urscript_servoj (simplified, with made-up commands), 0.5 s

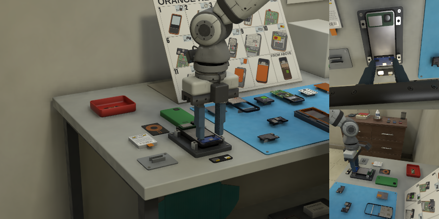R joints -1 7 125 0 48 37, 444 7 46, 0 0 -100, -59 -81 0, 36. Torso joints 326. Camera 48 1010 490, 42 -84 -34, -90 -44 -1
servoj([-0.0176, 0.1162, 2.1877, -0.0007, 0.8418, 0.6493])
rq_move(172)
set_torso([0.326])

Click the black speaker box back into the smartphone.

servoj([-0.0990, 0.0472, 2.2933, -0.0002, 0.8053, 0.7392])
rq_move(124)
